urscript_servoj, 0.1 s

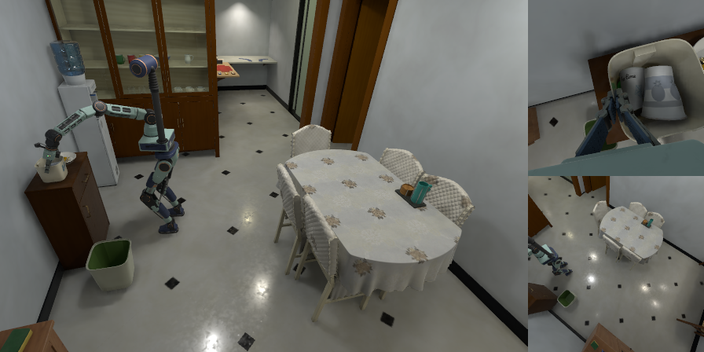R joints -29 66 42 53 -64 61 59, 605 495 931, 42 5 -91, 24 -97 6, 3. Torso joints 365. Base. Camera -723 2176 2031, -8 -83 -55, -100 5 6
servoj([-0.5082, 1.1517, 0.7416, 0.9281, -1.1231, 1.0619, 1.0268])
rq_move(250)
set_torso([0.365])
set_base([0.000, 0.000, 0.0000])

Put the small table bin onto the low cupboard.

servoj([-0.5132, 1.1590, 0.7361, 0.9234, -1.1258, 1.0606, 1.0291])
rq_move(255)
set_base([0.000, 0.000, 0.0001])
